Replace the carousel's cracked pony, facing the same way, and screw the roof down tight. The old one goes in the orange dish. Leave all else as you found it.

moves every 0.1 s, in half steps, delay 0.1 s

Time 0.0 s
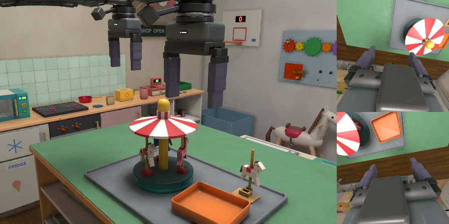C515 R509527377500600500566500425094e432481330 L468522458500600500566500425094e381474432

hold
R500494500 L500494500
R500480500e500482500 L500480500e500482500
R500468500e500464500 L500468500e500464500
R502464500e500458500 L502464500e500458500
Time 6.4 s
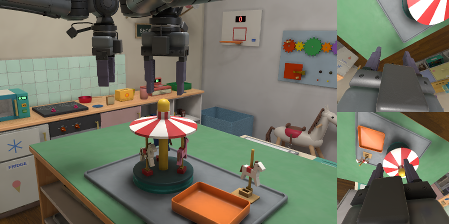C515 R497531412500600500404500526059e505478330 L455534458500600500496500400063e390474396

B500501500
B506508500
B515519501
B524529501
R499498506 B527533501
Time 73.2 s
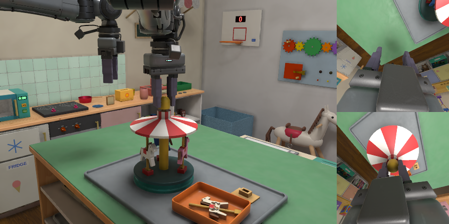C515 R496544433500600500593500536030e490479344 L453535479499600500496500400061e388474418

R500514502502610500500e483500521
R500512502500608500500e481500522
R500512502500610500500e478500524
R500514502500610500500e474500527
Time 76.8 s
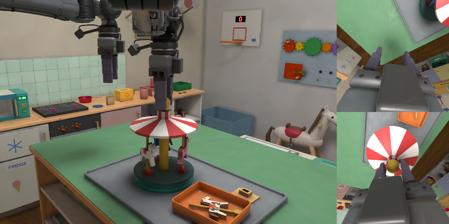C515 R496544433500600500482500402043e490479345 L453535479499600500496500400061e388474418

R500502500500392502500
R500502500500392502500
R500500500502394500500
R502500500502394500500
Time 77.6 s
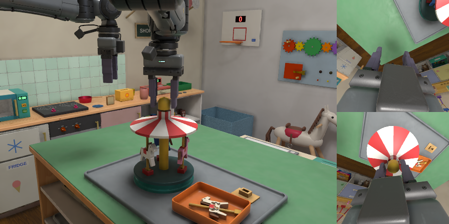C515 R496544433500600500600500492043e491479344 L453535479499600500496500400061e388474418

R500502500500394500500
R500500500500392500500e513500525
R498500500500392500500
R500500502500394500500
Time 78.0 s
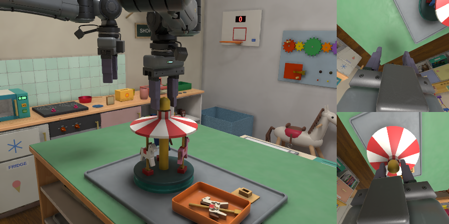C515 R496544433500600501573500568043e493479347 L453535479499600500496500400061e388474418

R500500500498394500500
R500500500498392500500
R500500500500394500500e510498512
R500500500500394500500e498500500
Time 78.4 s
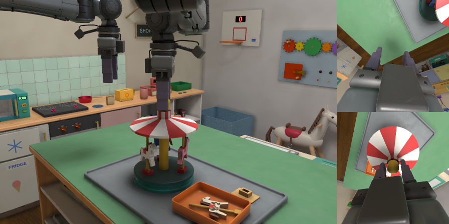C515 R496544433500600500499500600043e498478354 L453535479499600500496500400061e388474418

R498502498500392500500e500500502
R500500500500392500500e503500503
R500500500500392500500e502498502
R498502500500392500500e500498500
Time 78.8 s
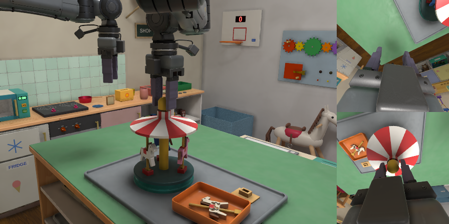C515 R496544433500600500426500567043e498479354 L453535479499600500496500400061e388474418

R500500500500392500500e500500500
R500500500500392500500e500500500
R500500500500398500473e502500500
R500500500500424500500
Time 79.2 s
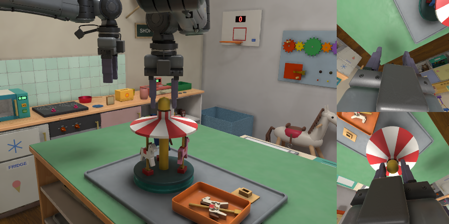C515 R496545433500600500400500490043e498478354 L453535479499600500496500400061e388474418

R500500500500452500500e505500503
R502500500500476500500
hold
hold
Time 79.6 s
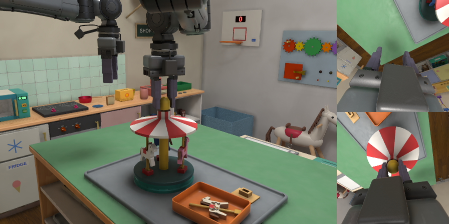C515 R496545433500600500409500459031e499478355 L453535479499600500496500400061e388474418

hold
hold
hold
hold
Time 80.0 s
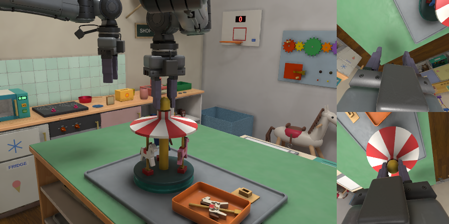C515 R496545433500600500409500459030e499478355 L453535479499600500496500400061e388474418

hold
hold
hold
hold
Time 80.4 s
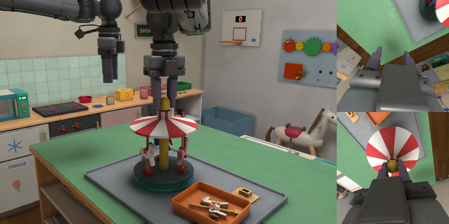C515 R496545433500600500409500460030e499478355 L453535479499600500496500400061e388474418

hold
R498506500500516500500
R498510500500536500500
R498512500500568500500
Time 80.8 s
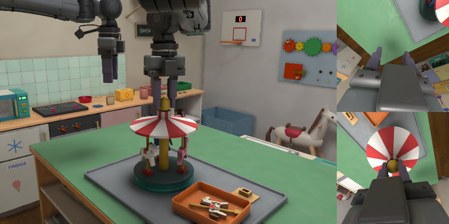C515 R496545433500600500405500468030e499478355 L453535479499600500496500400061e388474418

R498512500500596500500
R498512500500606500500
R498512500500608500500
R498512500500610500500
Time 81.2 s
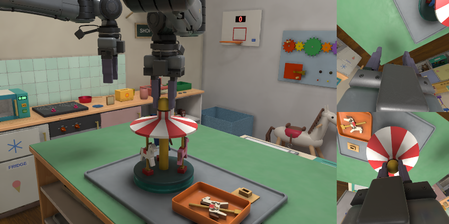C515 R496545433500600500407500537030e495479350 L453535479499600500496500400061e388474418

R498512500500610500500
R498512500500610500500
R498512500500610500500
R498512500500610500500
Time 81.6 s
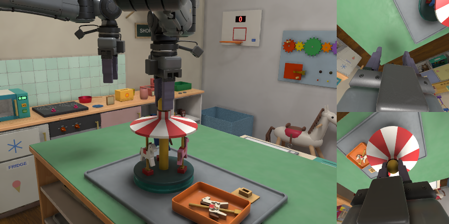C515 R496545433500600500465499594030e492479346 L453535479499600500496500400061e388474418

R498512500500610500500
R498512500500610500500
R498512500500610502500
R498512500500610502500
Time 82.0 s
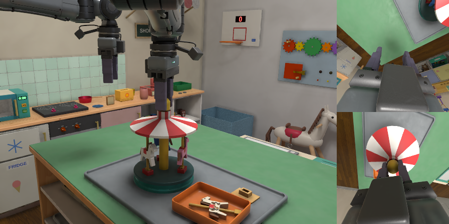C515 R496545433500600501546499589030e491479343 L453535479499600500496500400061e388474418

R498512500500610502500
R498512500500610502500
R498512500500610502500
R498512500500610502500e482500519
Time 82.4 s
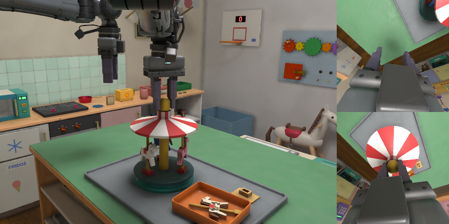C515 R496545433501600500597499526030e490479344 L453535479499600500496500400061e388474418

R498512500500610502500e478500524
R498512500500610502500
R498512500500610502500
R498512500502608502500
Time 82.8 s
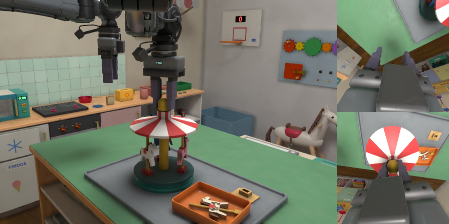C515 R496545433501600500584499446030e489479348 L453535479499600500496500400061e388474418

R498512500502610502500
R498512500502610500500
R498512500502610500500
R498512500502608500500e452494522
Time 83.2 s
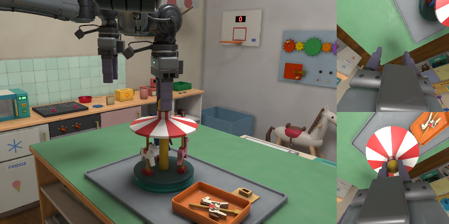C515 R496545433500600500516500401030e485479354 L453535479499600500496500400061e388474418

R498512500502608500500e466496507
R498512500502610500500e472496498
R498512500502610500500e474496496
R498512500500610500500e476496497
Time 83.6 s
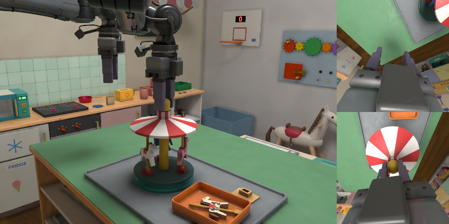C515 R496545433500600500438500422030e481478357 L453535479499600500496500400061e388474418

R498512500500610500500e476498499
R498512500500610500500e476498499
R498512500500608500500e480498498
R498512500500610500500e480498498
